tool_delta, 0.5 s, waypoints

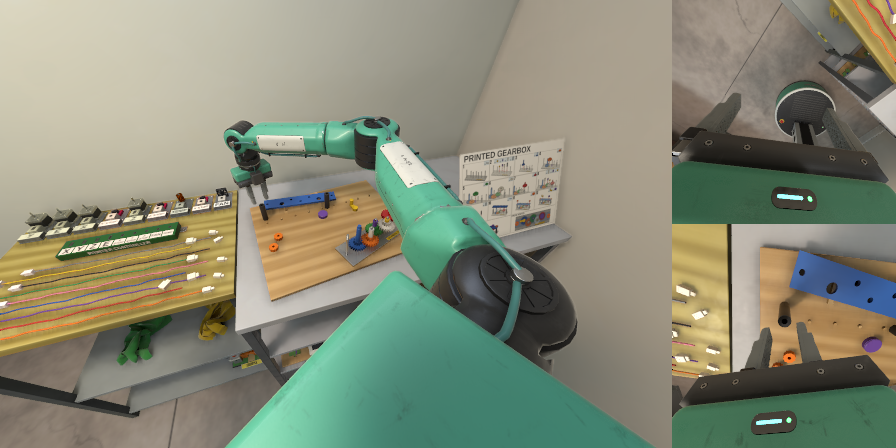R -259 468 610, 0 100 -1, 78 0 63, 34. L -552 316 38, 0 100 0, 70 0 72, 110. Base. Head -46 44. Camera 582, 0 70 72, 100 0 0

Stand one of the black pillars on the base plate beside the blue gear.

R503501548 L500500500500500500500 B500500500
